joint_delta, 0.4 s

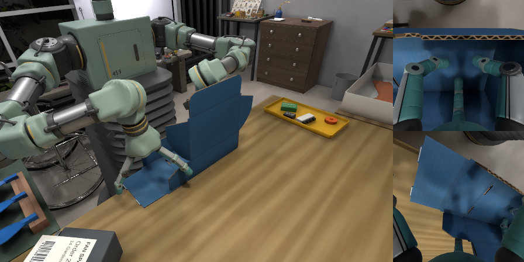R joints 74 42 -71 112 -133 114 122, 461 -163 37, 1 16 -99, 5 99 16, 142, tips 0 -107 129, 94 54 130, -92 54 131. L joints 83 19 -87 99 -134 114 160, 469 41 15, -1 2 -100, -46 89 2, 44, tips 0 36 145, 23 -13 144, -23 -13 144. Torso joints 265. Base. Camera 904 -401 485, -61 56 -56, 70 71 -5

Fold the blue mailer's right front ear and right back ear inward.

R502499498497501501496500t500500500i494496506m506497506 L486505501503493485503516t500501501i509494502m491494502 B500500500
